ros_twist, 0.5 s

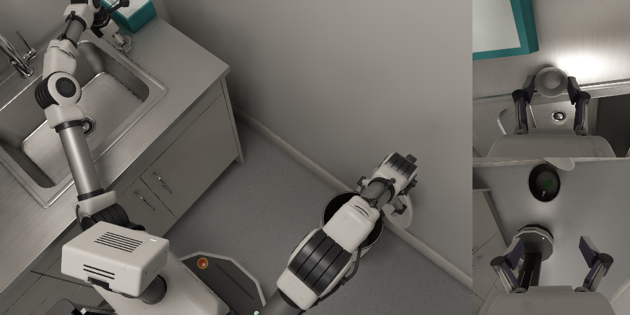R 614 -264 929, 0 0 -100, 0 -100 0, 96. L 533 717 937, 17 -3 -98, -18 -98 0, 58. Camera 177 -295 2064, 23 34 -91, 66 -74 -11

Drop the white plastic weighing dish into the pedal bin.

right_twist: {linear: {x: 0.000, y: 0.000, z: 0.000}, angular: {x: 0.00, y: 0.00, z: 0.00}}
right_gripper: {position: 0.096}
left_twist: {linear: {x: -0.005, y: -0.033, z: 0.102}, angular: {x: 0.00, y: 0.00, z: 0.00}}
left_gripper: {position: 0.056}
